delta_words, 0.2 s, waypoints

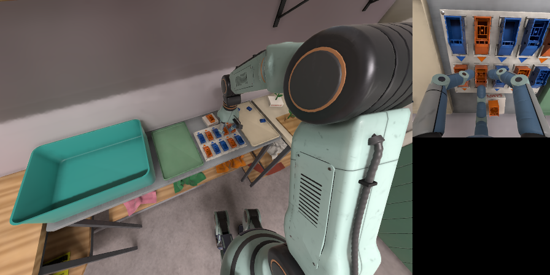R 97 549 426, 0 100 0, -100 0 10, 31, tips 0 -23 146, 20 12 146, -20 12 147. Camera 592, 0 83 56, 100 0 0

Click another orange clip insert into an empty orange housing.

R right 3 near 8 tipaway 5 cw 2 tipleft 2 open 1t500501500i500500500m501500500
